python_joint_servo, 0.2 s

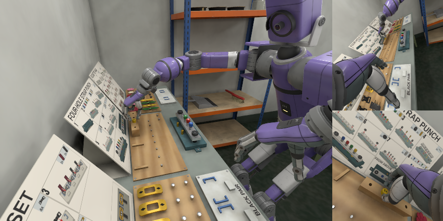R joints 121 37 -97 69 -111 52 -139, 707 -214 67, 0 0 -100, 100 2 0, 24, tips 15 27 124, 24 65 125, 6 67 125, -10 41 66. L joints 14 86 34 117 112 -73 -28, 411 315 186, 0 -1 -100, -59 81 -1, 96, tips 15 12 123, 21 -106 124, 4 -106 125, -13 -107 122. Torso joints 352. Base. Camera 696 554 478, -18 -88 -45, -98 21 -3
right.servo_j([2.105, 0.647, -1.696, 1.209, -1.945, 0.906, -2.432])
right.gripper.move(0.024)
right.move_thumb(0.015, 0.027, 0.124)
right.move_index(0.024, 0.065, 0.125)
right.move_middle(0.006, 0.067, 0.125)
right.move_ring(-0.010, 0.041, 0.066)
left.servo_j([0.242, 1.503, 0.600, 2.048, 1.946, -1.273, -0.485])
left.gripper.move(0.096)
left.move_thumb(0.015, 0.012, 0.123)
left.move_index(0.021, -0.106, 0.124)
left.move_middle(0.004, -0.106, 0.125)
left.move_ring(-0.013, -0.107, 0.122)
torso.move(0.352)
base.move(0.000, 0.000, 0.000)

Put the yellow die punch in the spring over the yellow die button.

right.servo_j([2.087, 0.647, -1.700, 1.205, -1.959, 0.887, -2.424])
right.gripper.move(0.016)
right.move_thumb(0.015, 0.030, 0.124)
right.move_index(0.024, 0.060, 0.125)
right.move_middle(0.006, 0.063, 0.125)
